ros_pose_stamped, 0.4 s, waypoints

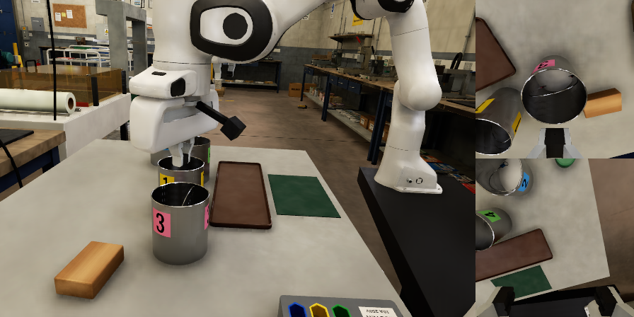R 680 -170 280, 0 0 -100, -17 -99 0, 80. L 632 354 181, 1 0 -100, 24 97 0, 0. Camera 454 852 364, 15 -93 -32, -98 -18 6
right_pose: {position: {x: 0.6795, y: -0.1703, z: 0.2798}, orientation: {x: 0.996, y: -0.084, z: 0.001, w: 0.001}}
right_gripper: {position: 0.0800}
left_pose: {position: {x: 0.6321, y: 0.3538, z: 0.1813}, orientation: {x: 0.123, y: 0.992, z: 0.001, w: 0.005}}
left_gripper: {position: 0.0000}

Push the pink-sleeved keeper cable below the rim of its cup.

right_pose: {position: {x: 0.6798, y: -0.1700, z: 0.2796}, orientation: {x: 0.996, y: -0.084, z: 0.001, w: 0.001}}
left_pose: {position: {x: 0.6196, y: 0.3568, z: 0.1877}, orientation: {x: 0.097, y: 0.995, z: 0.000, w: 0.000}}
